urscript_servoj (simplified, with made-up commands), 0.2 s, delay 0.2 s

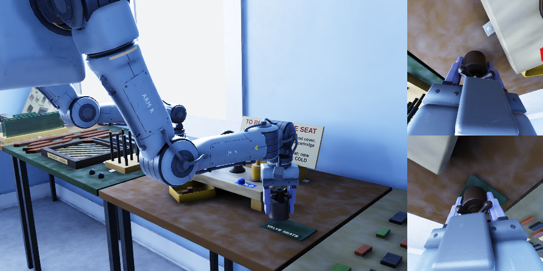R joints 18 1 4 74 -10 -93 -39, 537 -268 50, 0 0 -100, 70 -71 0, 54. L joints 32 0 -1 54 -6 -86 -38, 601 236 45, 0 0 -100, -70 -71 0, 54. Torso joints 602. Base. Camera -298 -852 496, 67 70 -23, 72 -70 -4
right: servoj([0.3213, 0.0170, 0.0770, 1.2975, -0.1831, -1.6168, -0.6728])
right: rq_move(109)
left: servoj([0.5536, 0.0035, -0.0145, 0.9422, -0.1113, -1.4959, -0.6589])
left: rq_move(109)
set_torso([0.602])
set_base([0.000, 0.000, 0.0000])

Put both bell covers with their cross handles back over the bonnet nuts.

right: servoj([0.3569, -0.0254, 0.0100, 1.4578, -0.1698, -1.6898, -0.6192])
right: rq_move(138)
left: servoj([0.5460, -0.0399, -0.0511, 1.1808, -0.1060, -1.6718, -0.6111])
left: rq_move(138)
